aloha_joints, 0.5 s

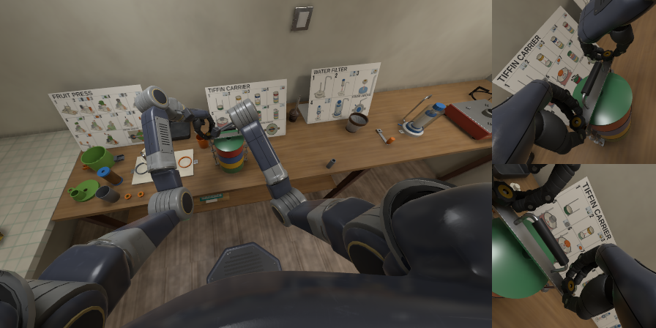R joints -14 34 -7 90 -20 -86 0, 581 -118 246, 11 -33 -94, 99 16 6, 21, tips 14 28 124, 24 65 125, 6 63 125, -10 43 56, -22 42 51. L joints -14 48 15 68 21 -94 -33, 586 42 246, -16 -15 -97, -71 71 0, 21, tips 15 -29 124, 24 -64 126, 6 -65 125, -10 -43 56, -22 -41 51. Torso joints 677. Base. Camera 102 -14 745, 52 -11 -84, -21 -98 0
[-0.247, 0.838, 0.265, 1.193, 0.374, -1.639, -0.581, 0.22, 0.015, -0.029, 0.124, 0.024, -0.064, 0.126, 0.006, -0.065, 0.125, -0.010, -0.043, 0.056, -0.022, -0.041, 0.051, -0.249, 0.589, -0.124, 1.575, -0.352, -1.498, 0.007, 0.22, 0.014, 0.028, 0.124, 0.024, 0.065, 0.125, 0.006, 0.063, 0.125, -0.010, 0.043, 0.056, -0.022, 0.042, 0.051, 0.677, 0.000, 0.000, 0.000]

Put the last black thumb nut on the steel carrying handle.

[-0.247, 0.838, 0.265, 1.192, 0.376, -1.639, -0.584, 0.33, 0.015, -0.023, 0.125, 0.023, -0.071, 0.126, 0.006, -0.071, 0.125, -0.010, -0.042, 0.057, -0.022, -0.041, 0.052, -0.252, 0.590, -0.125, 1.572, -0.359, -1.501, 0.016, 0.33, 0.014, 0.024, 0.124, 0.024, 0.071, 0.126, 0.006, 0.070, 0.125, -0.010, 0.042, 0.058, -0.021, 0.041, 0.052, 0.677, 0.000, 0.000, 0.000]
